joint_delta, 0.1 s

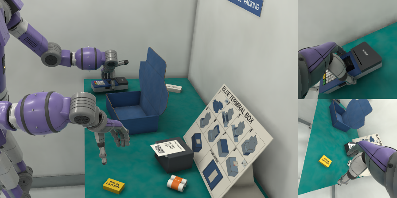R joints 22 60 8 78 86 -78 -75, 432 -491 1015, 21 -14 -97, 56 83 0, 88, tips 15 -4 125, 21 98 125, 4 99 125, -13 99 121. L joints 44 14 -10 58 -21 -94 102, 510 378 855, 8 3 -100, 19 -98 -1, 79, tips 15 1 125, 21 -93 126, 4 -94 125, -13 -94 121. Torso joints 530. Base. Camera 337 -1369 1646, 20 87 -45, 98 -19 6

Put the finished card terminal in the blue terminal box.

R499500500499500500499499t500500500i500500501m500500500r500500500 L499503502524500479488485t500482501i500512501m500506500r500504500
